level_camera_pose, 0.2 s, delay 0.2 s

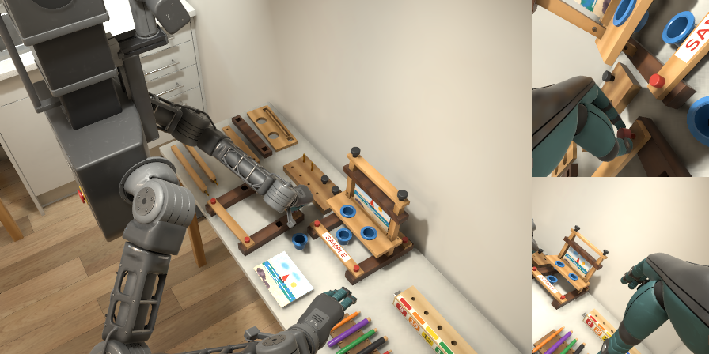R 95 994 511, 26 91 32, 57 -41 71, 96, tips 15 -12 123, 21 106 124, 4 106 125, -13 107 122. L 53 1298 1057, -23 92 33, -85 -3 -53, 5, tips 16 -32 124, 16 -60 125, 6 -45 62, -10 -42 56. Base. Camera 1366, -2 73 68, 100 3 0
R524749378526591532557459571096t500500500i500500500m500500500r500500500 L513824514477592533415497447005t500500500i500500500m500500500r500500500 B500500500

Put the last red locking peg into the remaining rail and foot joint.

L513824514477592533415497447012t500505500i499495500
